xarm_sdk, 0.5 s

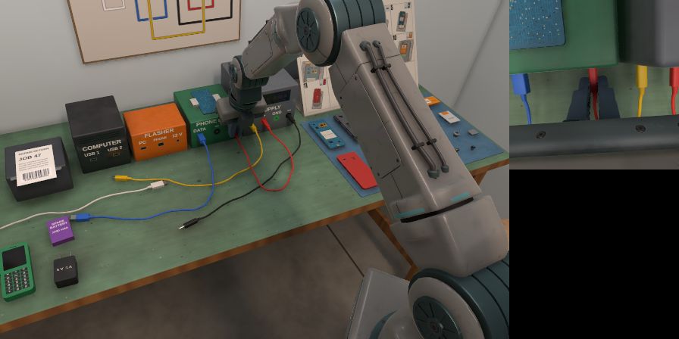R 561 -456 49, 23 -21 -95, -68 -73 0, 9. Base. Camera 216 328 718, 25 -69 -68, -92 -39 5
arm.set_servo_cartesian([561.4, -456.5, 48.9, -179.9, -18.4, -43.1])
arm.set_gripper_position(69)
base.move(0.0, 0.0, 0.0)

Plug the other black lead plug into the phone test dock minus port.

arm.set_servo_cartesian([559.7, -454.5, 51.4, -180.2, -18.0, -42.5])
arm.set_gripper_position(169)
